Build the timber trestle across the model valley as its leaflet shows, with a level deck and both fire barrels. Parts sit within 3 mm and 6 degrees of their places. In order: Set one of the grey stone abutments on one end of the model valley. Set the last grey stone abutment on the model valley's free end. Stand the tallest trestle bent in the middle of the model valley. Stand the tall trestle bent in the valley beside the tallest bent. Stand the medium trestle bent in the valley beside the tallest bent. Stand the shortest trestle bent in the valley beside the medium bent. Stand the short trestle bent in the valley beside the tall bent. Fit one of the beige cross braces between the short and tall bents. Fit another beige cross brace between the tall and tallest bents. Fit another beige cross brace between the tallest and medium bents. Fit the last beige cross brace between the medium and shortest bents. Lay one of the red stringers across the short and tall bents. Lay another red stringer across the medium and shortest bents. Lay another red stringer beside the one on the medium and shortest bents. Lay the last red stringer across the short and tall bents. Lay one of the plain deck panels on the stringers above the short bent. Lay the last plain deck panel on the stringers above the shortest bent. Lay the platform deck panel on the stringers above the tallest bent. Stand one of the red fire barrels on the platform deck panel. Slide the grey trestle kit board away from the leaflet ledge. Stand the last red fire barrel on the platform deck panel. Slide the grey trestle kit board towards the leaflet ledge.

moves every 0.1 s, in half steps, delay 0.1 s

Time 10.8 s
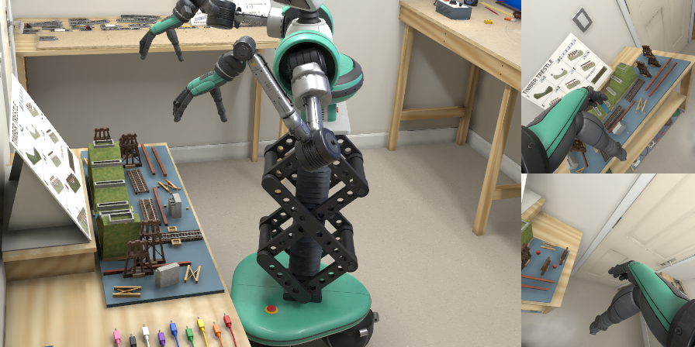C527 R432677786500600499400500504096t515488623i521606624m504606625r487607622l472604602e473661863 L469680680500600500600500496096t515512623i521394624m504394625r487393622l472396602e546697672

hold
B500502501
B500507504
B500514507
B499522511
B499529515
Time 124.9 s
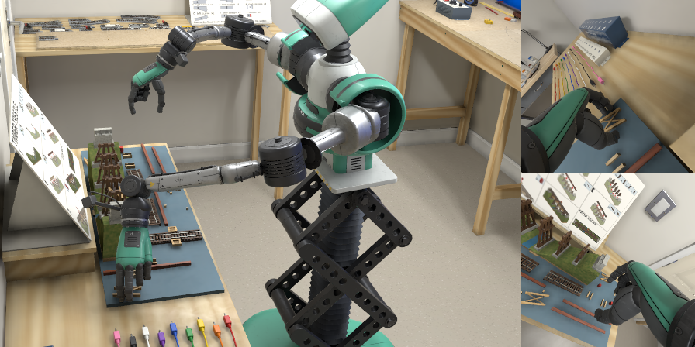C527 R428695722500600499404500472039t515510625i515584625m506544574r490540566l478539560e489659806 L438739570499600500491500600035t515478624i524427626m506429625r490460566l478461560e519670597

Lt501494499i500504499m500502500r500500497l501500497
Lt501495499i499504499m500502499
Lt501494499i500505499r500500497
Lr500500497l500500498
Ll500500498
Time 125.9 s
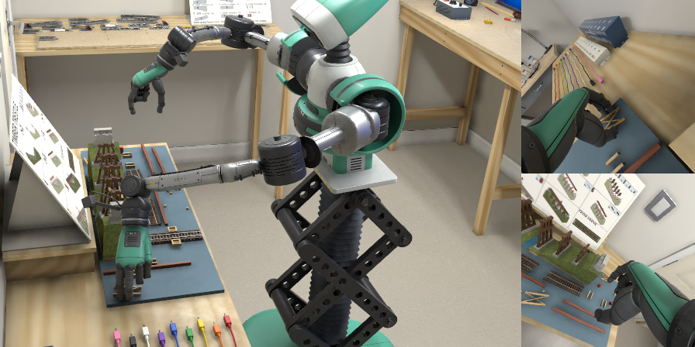C527 R428695722501600499404500472039t515510625i515584625m506544574r490540566l478539560e488660806 L438739570499600500491500600027t515473624i524431625m506432625r490459560l478460554e519669597

L499454502501512498500
L501434504501520498500
L497418510499528496500
L494404521499536496500e525452478
L489396536499540496500e524448484
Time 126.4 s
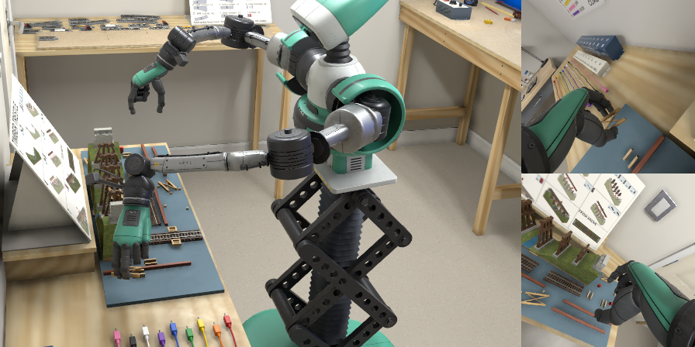C527 R428695722500600499404500472039t515510625i515584625m506544574r490540566l478539560e488660806 L437721573502600500511500599027t515473624i524431625m506432625r490459560l478460554e524661592

L486398554499542496500e515452492
L481406570500542494500e508456502
L479422585500542494500
L473436596497542495500
L471452604497542495500
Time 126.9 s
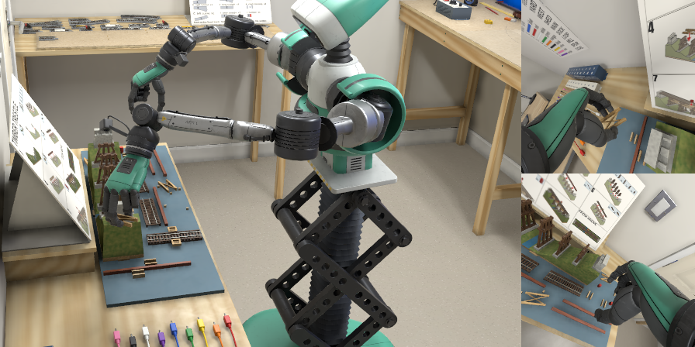C527 R428695722500600499404500472039t515510625i515584625m506544574r490540566l478539560e489659806 L432700591505600497546500589027t515473624i524431625m506432625r490459560l478460554e525651593

L469464610499544496500
L471478612499542496500e472484531
L470486614497542497500
L472490617497542497500
L470492616497544497500
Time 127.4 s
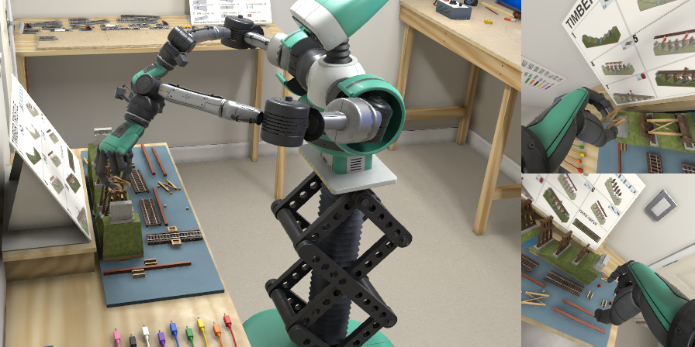C527 R428695722500600499404500472039t515510625i515584625m506544574r490540566l478539560e488660806 L425694619507599492575500566027t515473624i524431625m506432625r490459560l478460554e517647601

L470498616496542499500e468496545
L471506612496542499500e467500547
L474514601498538499500e470504543
L480524582498532499500e475510536
L487526552500522500500
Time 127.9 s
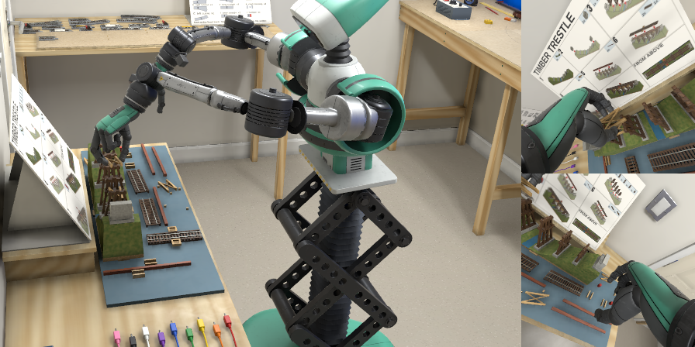C527 R428695722500600499404500472039t515510625i515584625m506544574r490540566l478539560e488660806 L417696645505599487593500536027t515473624i524431625m506432625r490459560l478460554e509648613

L494532527500514500500
L500528508500508500500
L501516502
L501508498
hold
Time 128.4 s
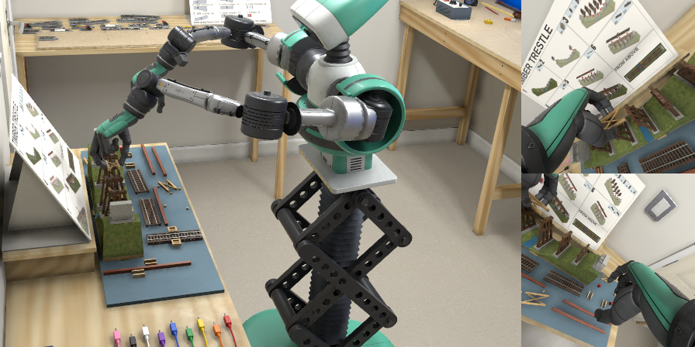C527 R428695722500600499404500472039t515510625i515584625m506544574r490540566l478539560e489660806 L417701649505599486596500529027t515473624i524431625m506432625r490459560l478460554e508651614

hold
hold
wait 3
L500504500501502498500
L498508499501504496500
L498512499501504496500
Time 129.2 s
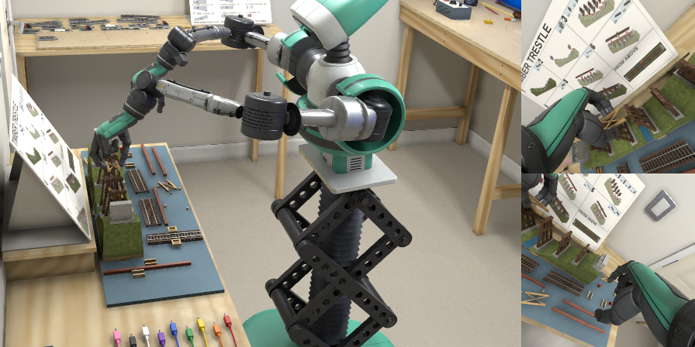C527 R428695722500600499404500472039t515510625i515584625m506544574r490540566l478539560e488660806 L416702649506599486596498528027t515473624i524431625m506432625r490459560l478460554e508651614

L499512502
L501510502
L501508504
L499506504504500501500
L499506502508500502500
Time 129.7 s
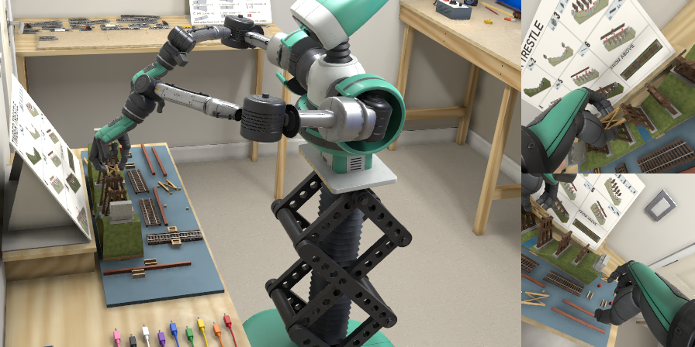C527 R428695722500600499404500472039t515510625i515584625m506544574r490540566l478539560e488660806 L416705649506599487596498528027t515473624i524431625m506432625r490459560l478460554e508653614

L501506498515500505500
L501508496519500506500
L502510494519500506500
L504512495513500504500
L503510497
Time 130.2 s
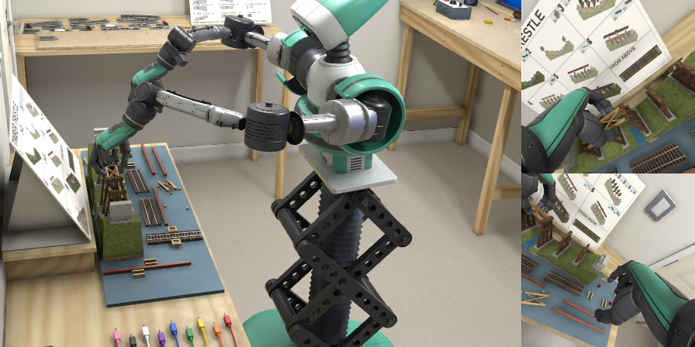C527 R428695722500600499404500472039t515510625i515584625m506544574r490540566l478539560e488660806 L416707649502600500596498527027t515473624i524431625m506432625r490459560l478460554e510656608

L500510500
L500512500
L500512500
L500512500
L500512500
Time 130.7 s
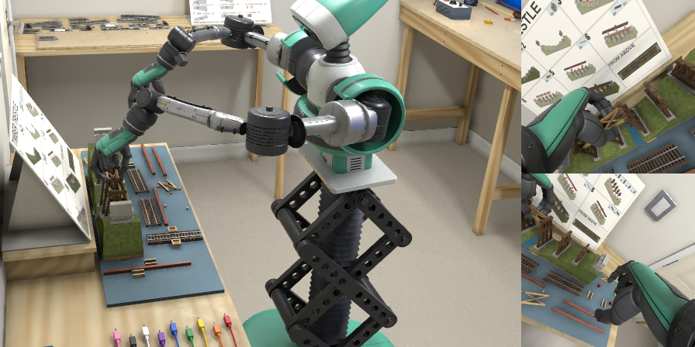C527 R428695722500600499404500472039t515510625i515584625m506544574r490540566l478539560e488660806 L416710649502600501596498527027t515473624i524431625m506432625r490459560l478460554e511657608

L500510500
L500508500
L500506500
L502506501
hold
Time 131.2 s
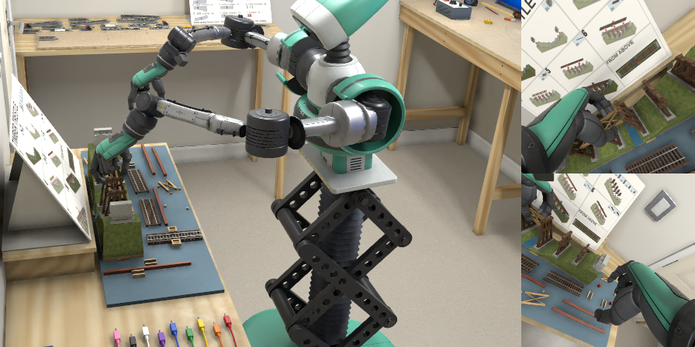C527 R428695722500600499404500472039t515510625i515584625m506544574r490540566l478539560e488660806 L416713649502600501596498527027t515473624i524431625m506432625r490459560l478460554e510658608

hold
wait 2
Rt500496500i501505501m499500508
Rt500489501i504513501m499508529
Rt500482499i505516500m499536546
Rt500482498i506513499m501560541 L500500500
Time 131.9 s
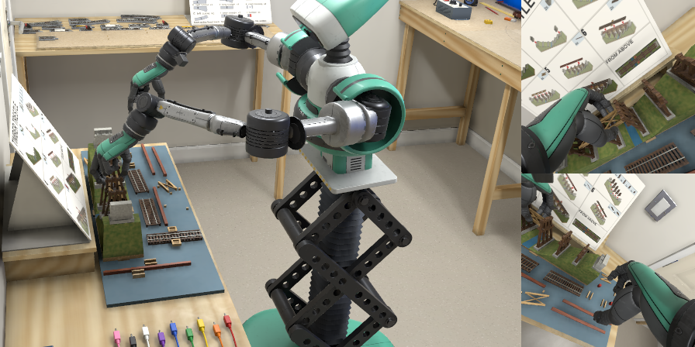C527 R428695722500600499404500472059t515499625i519596626m505551603r490540566l478539560e488660806 L416713649502600501596498527027t515473624i524431625m506432625r490459560l478460554e510658608

Ri502509498m501547523
Ri504505499m501529504
Rm500512499
Rm500508499
Lt500497499i499501500m500501500
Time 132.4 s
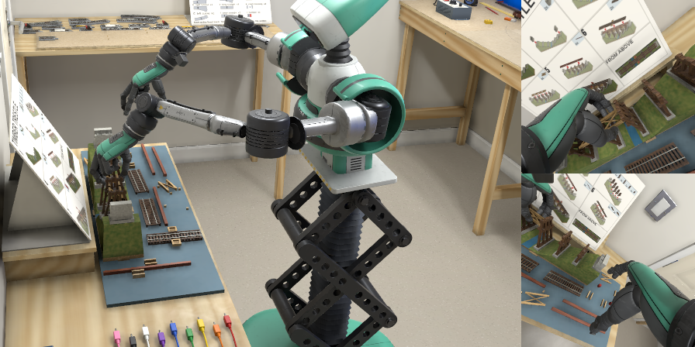C527 R428695722500600499404500472096t515488623i524605625m506605625r490540566l478539560e488660806 L416713649502600501596498527027t515473624i524431625m506432625r490459560l478460554e510658608

Ri500501500 L502502501t500499500i500501500m500501500
R496498501t500504501i500494501m500495500 L502500501t500501500i500499500m500499500
R486496504500498500500t500510501i500489501m500489500 L500492500t500502500i500498500m500498500
R469500505500496500500t500512501i500488500m500488500 L500478500t500502500i500497500m500497500e499484502
R449512510500494500500t500513500m500488500 L500460500t500503500i500497500m500497500
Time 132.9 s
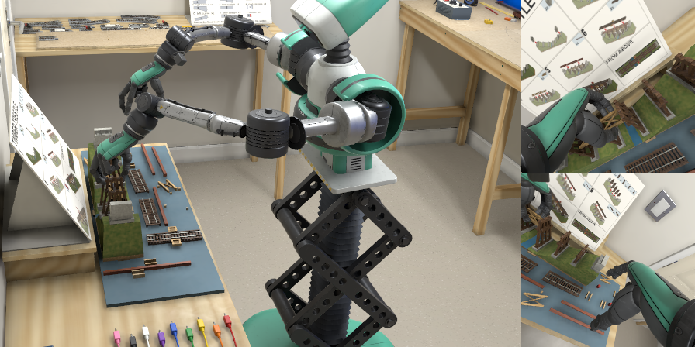C527 R425695722501600499404500470084t515497624i524594626m506597625r490540566l478539560e488660805 L416711649502600501596498527031t515475624i524429625m506430625r490459560l478460554e510657608

R429530514500494500500t500512500i500493499m500488500 L508446500t500504500m500497500r500500502l500500502
R411546517500492500500t500513500i500489500m500488500 L525432499t500504500r500500503l500501504
R404560520500492500500t500514500i500487500m500488500 L548424487i500499500r500500504
R406570516499490502500t500511500i500488500m500490500 L575430464l501501503e556466439
R413580512499490502500t500505500i500499500m500498500e473520465 L595446439500498500500r500500502e578474421
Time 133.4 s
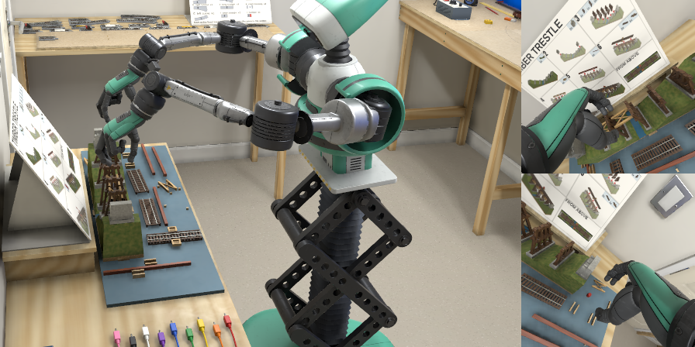C527 R404707726502600499407501464048t515516624i524579625m506579625r490540566l478539560e483664799 L425695646501600501596499527038t515480624i524427625m506427625r490459563l478461558e517650601

R422588504499490504500t500498500i500499500m500499500 L602466418r500500502l501500502e594490415
R434590499501492504500t500498500i500499500 L599482404500498500500l500500501e606502417
R447588497501492502500t500507499i499494499m500494499r500500499l501500499 L595494399500498500500e610510424
R461578497499494502500t500501500i500499500m500499500r499500500l501500500 L588504401r500501501e611518437
R474556496499496502500t500503500i500499500m500499500 L576506412501498498500e602518453
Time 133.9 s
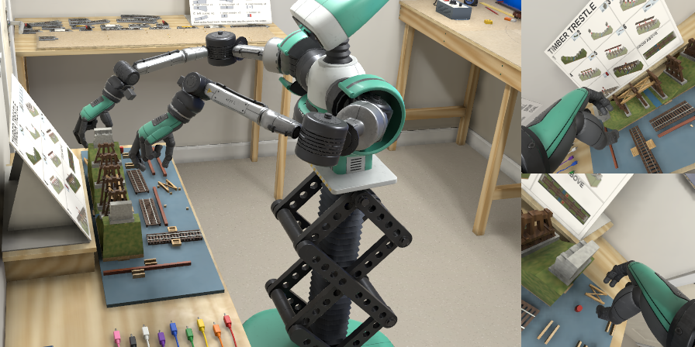C527 R388729726502600499410501457041t515519624i523575625m506575625r490540566l479539559e476671789 L449691624500600501596500529038t515480624i524427625m506427625r490459565l479461559e543651582

R484538497t500499501m500500501r500500501 L563508429
R494524498499498502500m500499500 L549512448
R498514499 L534514464498500499500
L518512480
R500502500 L507510492500500500500
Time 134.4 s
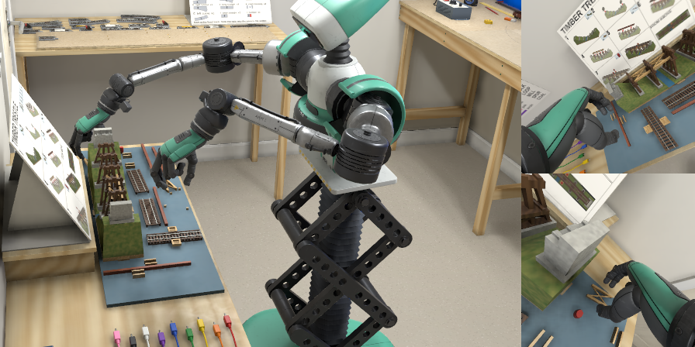C527 R386735726501600499410500456042t515518625i524576625m506575625r490540566l479539560e475673786 L460694611499600501596500529038t515480624i524427625m506427625r490460566l479461559e558655576

hold
hold
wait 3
R500506500
R500512500
R502518501
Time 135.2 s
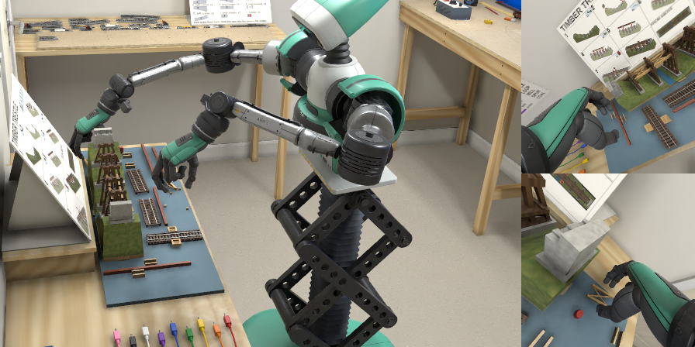C527 R386735726501600499410500456042t515518625i524576625m506575625r490540566l479539560e475674786 L460695611500600501596500530038t515480624i524427625m506427625r490460566l479461559e558655576

R502518501
R502518501
R500514500
R500510500
hold
